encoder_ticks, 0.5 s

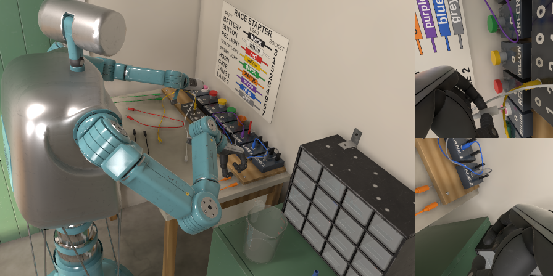R joints 50 32 -54 117 12 -103 35, 502 -199 134, 7 -42 -91, 99 16 0, 12, tips 18 28 107, 17 66 108, 6 44 75. L joints 55 43 -57 91 0 -71 16, 629 387 139, 25 76 -61, -96 26 -6, 1, tips 18 -35 106, 19 -56 108, 7 -45 63. Torso joints 317. Base. Camera -137 -1006 994, 44 69 -58, 87 -48 9
2617,2412,1429,3380,2182,880,2447,12,18,28,107,17,66,108,6,44,75,2673,2540,1396,3081,2045,1236,2231,1,18,-35,106,19,-56,108,7,-45,63,317,0,0,2048

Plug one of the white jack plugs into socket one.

2617,2412,1430,3380,2182,880,2447,12,17,27,106,17,66,108,6,44,75,2652,2490,1374,2927,1951,1332,2274,0,19,-44,102,20,-47,103,7,-45,63,317,0,0,2048
